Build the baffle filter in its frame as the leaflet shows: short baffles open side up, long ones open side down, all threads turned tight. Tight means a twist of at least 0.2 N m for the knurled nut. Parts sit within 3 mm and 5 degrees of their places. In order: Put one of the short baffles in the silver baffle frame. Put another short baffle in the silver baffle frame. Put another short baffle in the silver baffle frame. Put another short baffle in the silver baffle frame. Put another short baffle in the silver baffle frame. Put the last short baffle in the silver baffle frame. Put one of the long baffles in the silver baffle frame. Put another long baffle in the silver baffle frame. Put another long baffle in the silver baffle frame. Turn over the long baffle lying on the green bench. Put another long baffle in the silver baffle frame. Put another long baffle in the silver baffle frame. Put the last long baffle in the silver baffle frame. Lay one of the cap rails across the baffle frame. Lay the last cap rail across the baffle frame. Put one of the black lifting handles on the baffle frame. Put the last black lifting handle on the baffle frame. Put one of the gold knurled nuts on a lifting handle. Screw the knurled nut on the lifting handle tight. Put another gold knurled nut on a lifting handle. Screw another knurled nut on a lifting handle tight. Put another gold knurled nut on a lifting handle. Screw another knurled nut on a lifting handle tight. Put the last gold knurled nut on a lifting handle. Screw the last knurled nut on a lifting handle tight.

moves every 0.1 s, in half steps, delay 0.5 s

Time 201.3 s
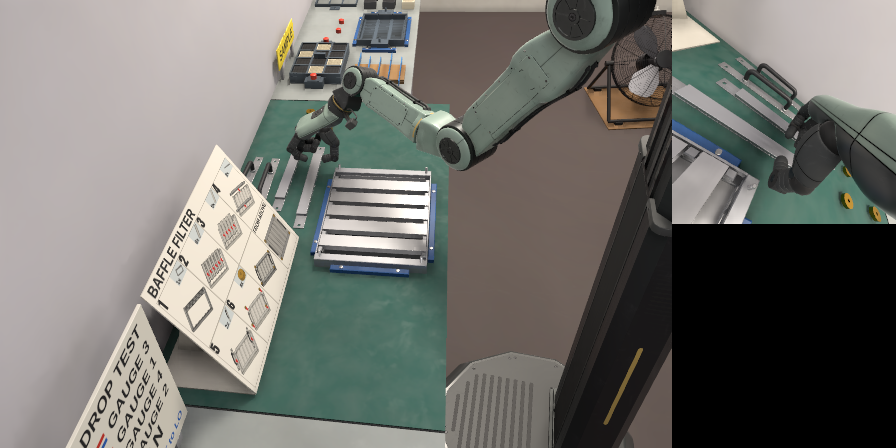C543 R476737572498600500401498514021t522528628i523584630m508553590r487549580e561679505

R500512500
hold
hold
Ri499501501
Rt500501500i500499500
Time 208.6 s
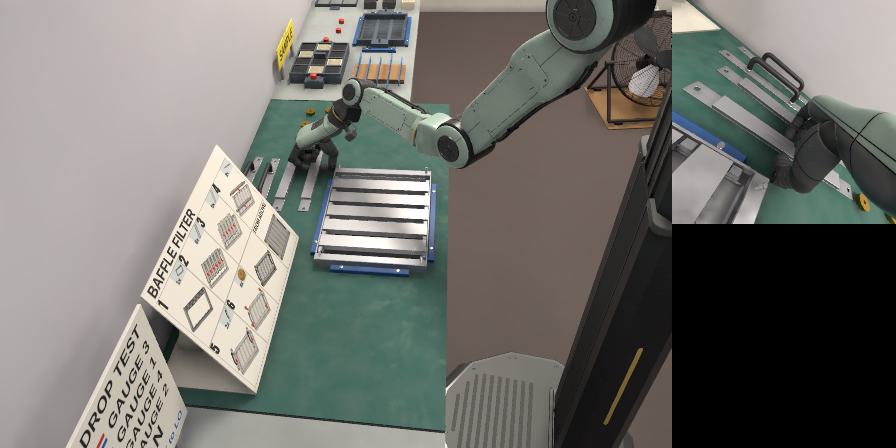C543 R475745572498600500401498514012t522534628i523578630m508553589r487549580e560678506

Rt500502498i500496499m500500498r500500498
Rt501505497i501493498m500500496r500500496
Rt501507497i501492497
Rt501507498i501493498m500500496r500500497
Rm500500496r500500497
Rm500500496r500500497
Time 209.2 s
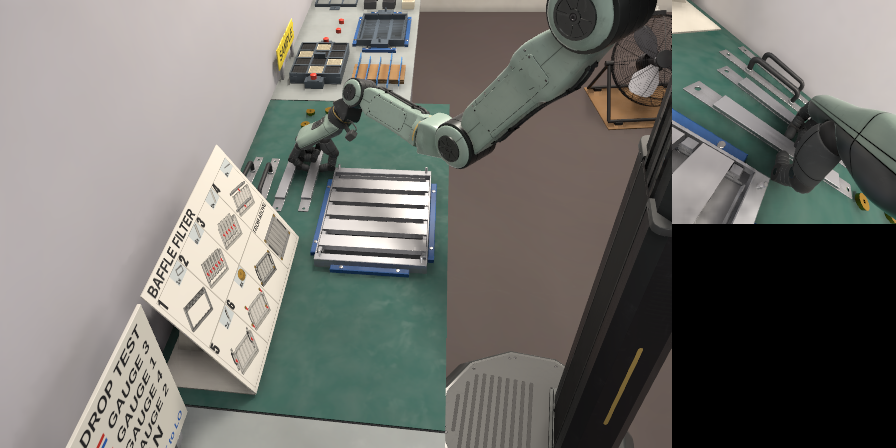C543 R475745572498600500401498514010t522537629i523580630m508553589r487549580e560678506

Rm500500496r500500497
R501496498t501507498i501493498m500500496r500501497
R501484498
R502462497i501492497m500501497r500501497
R505440489t500508497r500501497
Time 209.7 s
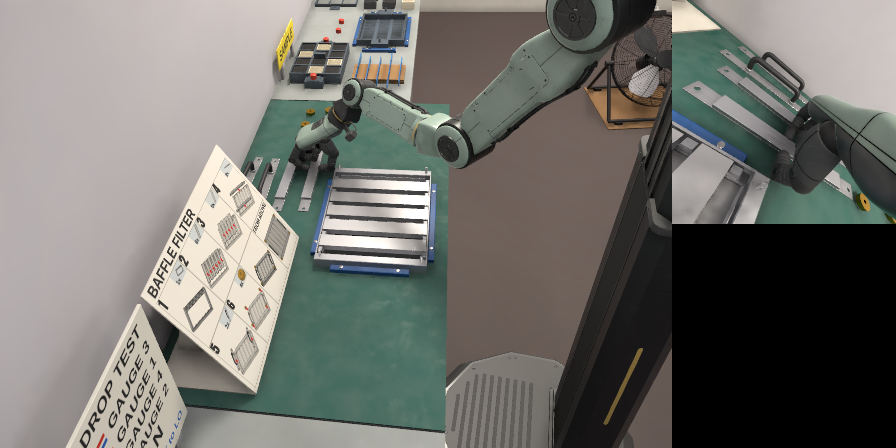C543 R475745572498600500401498514009t522538628i523578629m508553583r487549574e560678506

R516434470
R529442449
R539454432
R548470416
R554486403
